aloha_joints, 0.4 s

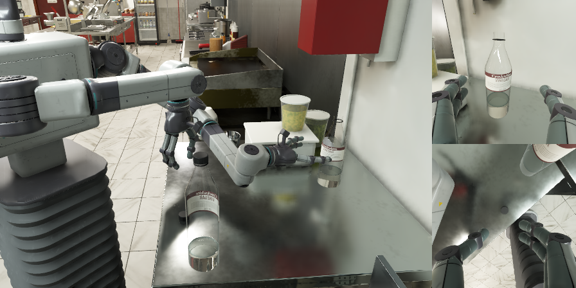R joints 96 -15 -93 64 -85 87 -14, 382 237 208, 0 1 -100, 6 -100 -1, 50, tips 0 -34 145, 12 33 147, -12 33 147. L joints 25 51 -43 84 -33 -84 -166, 597 615 161, 44 90 -7, 90 -44 -1, 124, tips 0 71 146, 12 -70 146, -12 -70 146. Torso joints 349. Camera 1015 -336 648, -60 68 -42, 75 66 -1
[0.436, 0.887, -0.744, 1.464, -0.570, -1.465, -2.895, 0.98, 0.000, 0.071, 0.146, 0.012, -0.070, 0.146, -0.012, -0.070, 0.146, 1.672, -0.264, -1.624, 1.125, -1.486, 1.525, -0.242, 0.40, 0.000, -0.034, 0.145, 0.012, 0.033, 0.147, -0.012, 0.033, 0.147, 0.349]

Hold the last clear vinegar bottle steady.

[0.281, 1.053, -0.749, 1.824, -0.553, -1.394, -2.922, 0.98, 0.000, 0.071, 0.146, 0.012, -0.070, 0.146, -0.012, -0.070, 0.147, 1.726, -0.258, -1.587, 1.111, -1.448, 1.572, 0.042, 0.40, 0.000, -0.034, 0.145, 0.012, 0.034, 0.146, -0.012, 0.034, 0.147, 0.349]
